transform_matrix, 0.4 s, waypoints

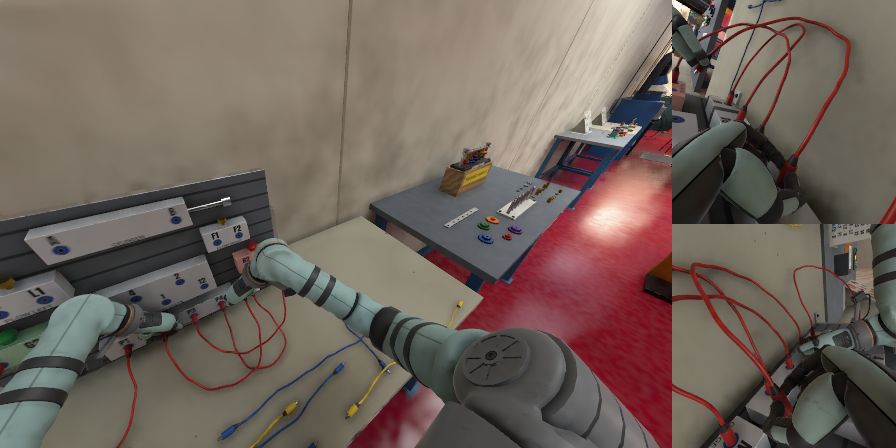R 547 -111 130, 58 -15 -80, 1 98 -18, 3, tips 15 27 91, 15 47 92, 6 38 53. L 598 80 59, 30 15 -94, 8 98 18, 1, tips 18 -29 90, 15 -49 92, 6 -38 53. Base. Head -38 31. Camera 104 -56 637, 64 -52 -57, -61 -79 5
right matrix: -0.818 0.009 0.575 0.547 -0.094 0.984 -0.150 -0.111 -0.568 -0.176 -0.804 0.130; gripper: 0.003; thumb: 0.015 0.027 0.091; index: 0.015 0.047 0.092; middle: 0.006 0.038 0.053
left matrix: -0.950 0.082 0.302 0.598 0.132 0.980 0.149 0.080 -0.284 0.181 -0.942 0.059; gripper: 0.001; thumb: 0.018 -0.029 0.090; index: 0.015 -0.049 0.092; middle: 0.006 -0.038 0.053
base: 0.000 0.000 0.000
head: -0.656 0.541

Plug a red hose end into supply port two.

right matrix: -0.824 0.008 0.567 0.547 -0.094 0.984 -0.151 -0.111 -0.559 -0.178 -0.810 0.130; gripper: 0.000; thumb: 0.016 0.037 0.086; index: 0.018 0.038 0.086
left matrix: -0.950 0.080 0.302 0.598 0.130 0.980 0.149 0.080 -0.285 0.181 -0.941 0.059; gripper: 0.005; thumb: 0.018 -0.027 0.090; index: 0.015 -0.051 0.092
base: 0.000 0.001 0.001
